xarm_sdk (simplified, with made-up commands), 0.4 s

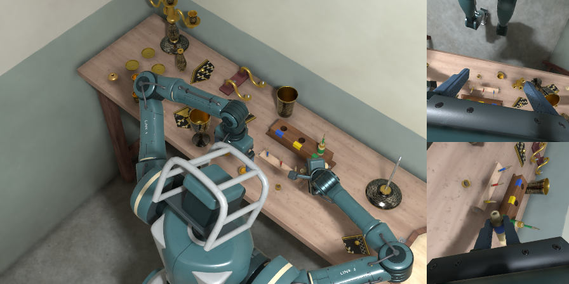R 492 -11 1022, 43 54 -72, 47 55 69, 22. L 292 142 1167, 0 0 -100, 0 100 0, 110. Base. Camera -419 -474 2559, 41 41 -81, 68 -73 -2
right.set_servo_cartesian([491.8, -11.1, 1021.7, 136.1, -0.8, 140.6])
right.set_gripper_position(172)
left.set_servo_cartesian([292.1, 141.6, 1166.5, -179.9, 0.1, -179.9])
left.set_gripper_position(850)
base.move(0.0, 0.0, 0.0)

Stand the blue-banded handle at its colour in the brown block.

right.set_servo_cartesian([535.3, 55.6, 1036.7, 131.4, -25.8, 122.5])
right.set_gripper_position(3)
left.set_servo_cartesian([292.2, 141.6, 1166.7, -179.9, 0.1, -179.9])
base.move(-0.1, 0.2, 0.0)
